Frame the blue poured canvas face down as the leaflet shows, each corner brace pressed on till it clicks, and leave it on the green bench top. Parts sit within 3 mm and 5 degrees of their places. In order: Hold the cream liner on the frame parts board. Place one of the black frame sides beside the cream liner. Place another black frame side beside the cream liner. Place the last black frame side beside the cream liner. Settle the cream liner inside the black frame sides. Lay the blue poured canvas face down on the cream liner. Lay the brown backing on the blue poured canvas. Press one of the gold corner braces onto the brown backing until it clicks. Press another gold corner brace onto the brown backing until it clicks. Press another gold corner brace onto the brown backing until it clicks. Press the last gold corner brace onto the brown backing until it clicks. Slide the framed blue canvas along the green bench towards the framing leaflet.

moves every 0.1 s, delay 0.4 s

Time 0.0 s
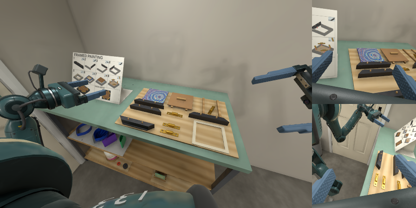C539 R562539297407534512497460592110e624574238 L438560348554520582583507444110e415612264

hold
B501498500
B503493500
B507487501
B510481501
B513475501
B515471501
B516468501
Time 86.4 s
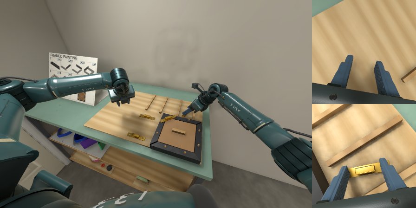C539 R546611370459585534564500577056e588569279 L455597368480588542590500543040e399546309

hold
hold
hold
R500499500
R500491500
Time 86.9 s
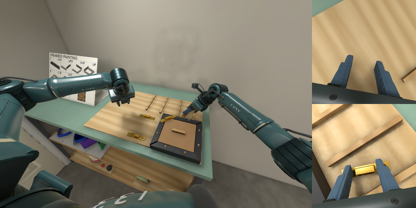C539 R546611370459585534564500577038e588569279 L455597368480588542590500543040e399546309

R500480499
R498468496
R496462489499501500500
R492469474499504500500
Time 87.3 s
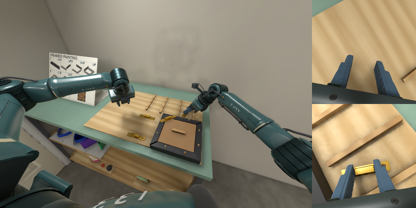C539 R546611370459585534564500577035e588569279 L455597368480588542590500543040e399546309

R487481460500507500500
R484491452500509500500e526512477
R483496449499510500500e520513479
R483499449499511501500
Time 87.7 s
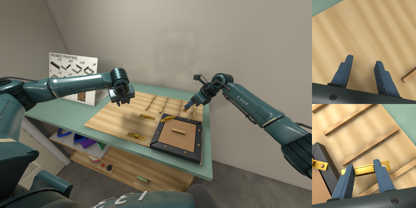C539 R545597367460585535565500576035e591565279 L455597368480588542590500543040e399546309

R483502449499510501500
R484503451499509500500
R484504452498509500500
R486505456499509500500
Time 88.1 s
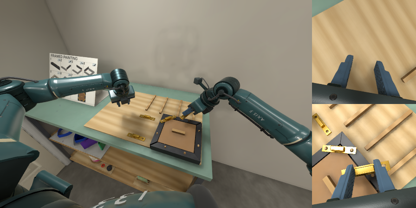C539 R538593346466585541576499565035e602569270 L455598368480588542590500543040e399546309

R487505461499507500500
R490504470499505501500
R493503479499504500500
R496502489
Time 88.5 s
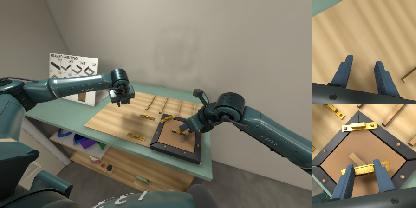C539 R532595325472585545585500553035e607573264 L455598368480588542590500543040e399546309

R498501496500501500500
hold
hold
R510504496
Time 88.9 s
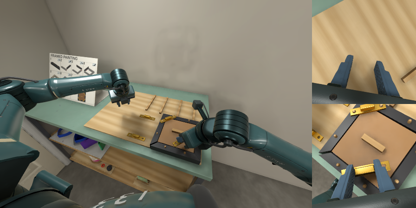C539 R528596314476585547588500547035e607576262 L455598368480588542590500543040e399546309

R520508492
R522509491
R519509493
R511510496
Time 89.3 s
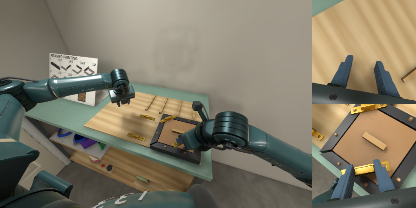C539 R528596313476585547589500546035e607576262 L455598368480588542590500543040e399546309

R505511498
R501513499
R500513500
R500513500
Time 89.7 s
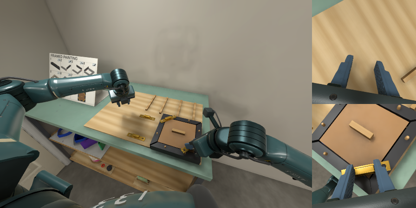C539 R537600310476585547589500546035e614577253 L455598368480588542591500543040e399546309

R500513499
R500514499
hold
hold
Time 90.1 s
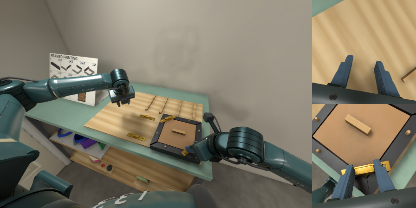C539 R538605310475584548589500546035e615579251 L455598368480588542590500543040e399546310

hold
R500507500
R500502500
R500500501
R499500502
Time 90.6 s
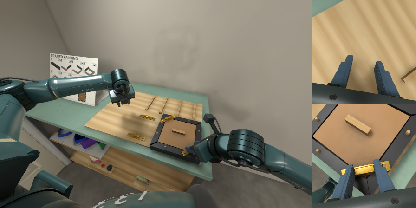C539 R538605310475584549589499546035e615579250 L455598368480588542590500543040e399546310

R499500503
R498500504
hold
hold
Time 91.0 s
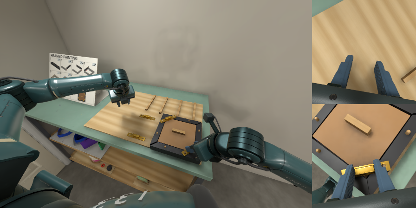C539 R538605310476585547589500546035e615579250 L455598368480588542590500543040e399546309

hold
R500500501500500500510
R500500501500500500505
hold
hold
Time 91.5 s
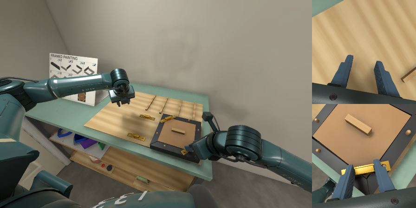C539 R537605311476585547589500546035e614579251 L455598368480588542590500543040e399546309

R500493499 L506499498500504500516
R500480500 L518498496501513500500
R508473499 L531497493501522500500
R524473495 L542496489501529500500
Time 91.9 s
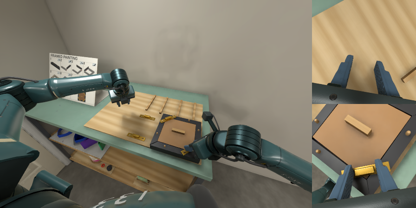C539 R537605311476585547589500546040e614579251 L455598368480588542590500543040e399546309

R539480492 L547497487502533500500
R548493491 L545499487502532499500
R553503490 L539501488501528499500
R553507490 L531502490501522500500e507500505
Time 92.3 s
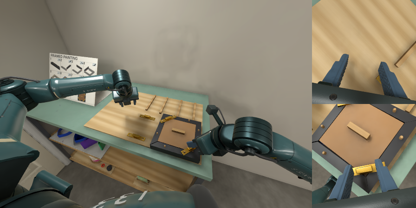C539 R540596310475585547589500546040e615575253 L464597366490588546598500520056e400546310

R551509490500501500500 L521502494501515500500e506499504
R548510491 L509501498e503498502
R541509493 L501500500
R533507494
